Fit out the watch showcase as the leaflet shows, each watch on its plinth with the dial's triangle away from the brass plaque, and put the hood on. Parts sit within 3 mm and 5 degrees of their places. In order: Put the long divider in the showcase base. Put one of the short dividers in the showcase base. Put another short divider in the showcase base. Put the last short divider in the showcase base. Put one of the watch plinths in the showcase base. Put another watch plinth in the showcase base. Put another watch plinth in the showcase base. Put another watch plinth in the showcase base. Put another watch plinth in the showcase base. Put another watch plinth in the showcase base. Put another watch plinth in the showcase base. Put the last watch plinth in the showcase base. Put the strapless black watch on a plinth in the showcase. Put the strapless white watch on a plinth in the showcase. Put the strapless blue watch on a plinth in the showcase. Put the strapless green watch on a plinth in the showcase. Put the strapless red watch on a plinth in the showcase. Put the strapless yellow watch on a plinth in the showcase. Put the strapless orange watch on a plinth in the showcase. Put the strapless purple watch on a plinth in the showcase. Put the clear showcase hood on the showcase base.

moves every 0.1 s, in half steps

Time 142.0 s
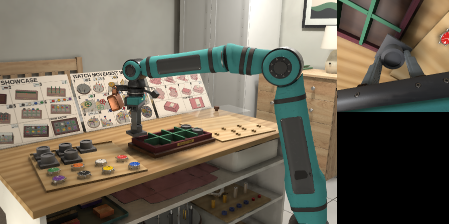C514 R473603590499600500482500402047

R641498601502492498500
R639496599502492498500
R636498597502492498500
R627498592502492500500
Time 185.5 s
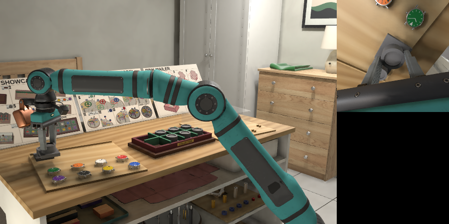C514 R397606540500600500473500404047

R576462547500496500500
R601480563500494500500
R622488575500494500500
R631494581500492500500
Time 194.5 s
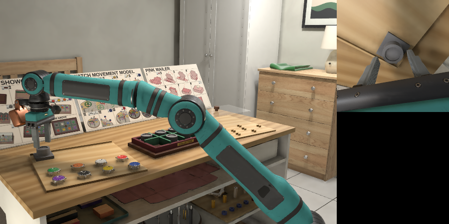C514 R385611557500600500473500404059

R504518501
R504526501
R502524501
R502518501
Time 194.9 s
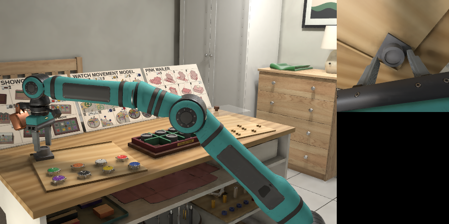C514 R385615557500600500473500404059

R502510501
hold
hold
hold
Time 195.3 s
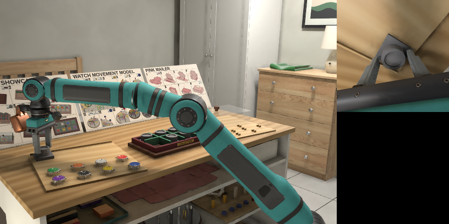C514 R385617557500600500473500404059

R502496499500500500485
hold
hold
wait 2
R502486501501500502496
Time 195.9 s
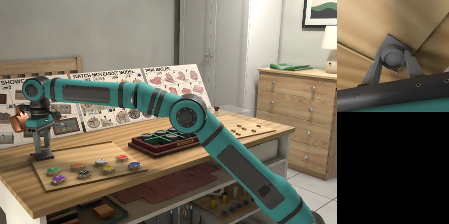C514 R385617557500600500473500404047

R504470501
R507438502
R513416503500500500500
R538416508500498500500
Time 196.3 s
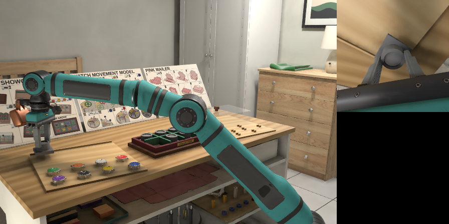C514 R385611557499600500473500404047

R566434513
R605458520500496500500
R634476526500494500500
R655490528500492500500
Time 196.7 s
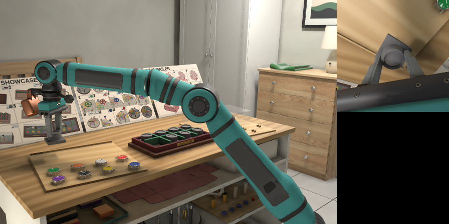C514 R399601560500600500475500403047

R665494529500492500500
R670496530500492500500
R674496531500492500500
R673496531500492500500
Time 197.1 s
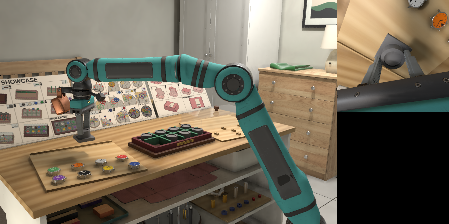C514 R422601564500600500479500402047

R672496531500492500500
R671496531500492498500
R673496531500492498500
R672496531500492498500
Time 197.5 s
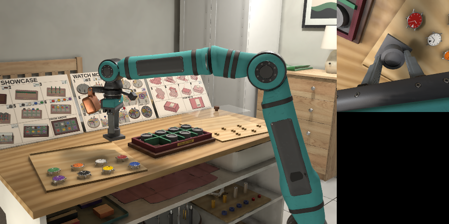C514 R454601570500600500484500401047

R671496531502492500500
R664498530502492500500
R653498527
R624506522500494498500
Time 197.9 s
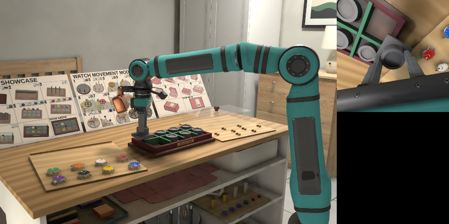C514 R481601575499600500488500401047

R588514516
R550518510
R524516503
R510508501
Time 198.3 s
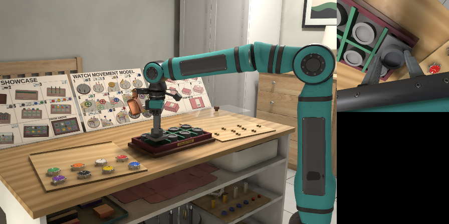C514 R492604577500600500490500401047

hold
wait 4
R500498498
hold
hold
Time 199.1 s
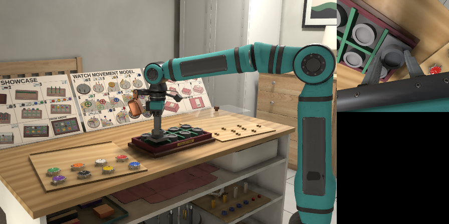C514 R492605577500600500490500401047

hold
R502500498
R502504498
R502508498
R502510500
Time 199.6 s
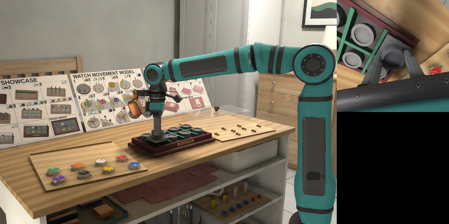C514 R492605577500600500490500401047

R502514502
R502518504
R502522504
R502526502
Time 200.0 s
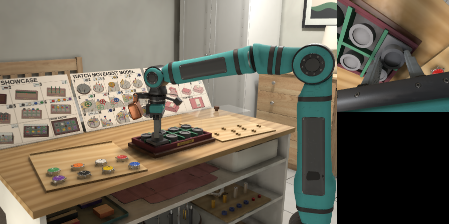C514 R492608577500600500490500401047

R502526500
R502526498
R502522498
R502516498
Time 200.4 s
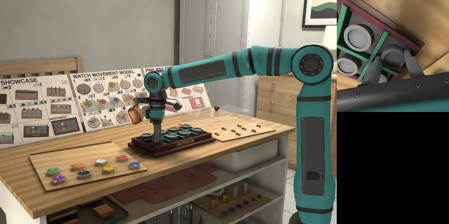C514 R492613577500600500490500401047

hold
hold
hold
R502500500500500500514
